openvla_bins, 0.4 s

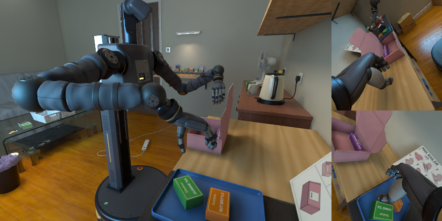R 97 114 550, 17 93 34, 96 -23 14, 70, tips 15 4 124, 21 89 126, 4 89 126, -13 90 122, -28 91 108. L 303 -53 1041, 4 99 12, 32 -12 94, 28, tips 15 -25 124, 21 -69 125, 4 -68 125, -12 -69 121, -27 -71 109. Base. Camera 1154, -1 -95 -31

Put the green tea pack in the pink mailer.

103 162 84 129 107 120 184 128 128 128 128 128 128 128 128 128 128 128 128 128 128 128 128 128 128 128 128 128 74 128 128 128 128 128 128 128 128 128 128 128 128 128 128 128 128 128 128
